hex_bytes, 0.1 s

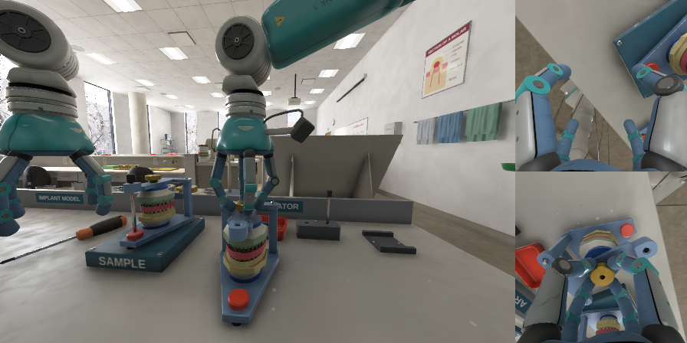R -19 77 261, -1 100 0, -98 -1 -19, 25, tips 0 -18 123, 20 0 123, 0 21 123, -19 0 123. L -281 79 237, 1 100 0, -10 0 99, 96, tips 0 55 123, 54 0 123, 0 -54 123, -55 0 123. Base. Camera 207, 0 11 99, 100 0 0

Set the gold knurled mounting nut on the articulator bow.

8048007FF80280280CEB28008008008008008008008008008008008008008008008008008003D2800800800800800800800800800800800800800800800
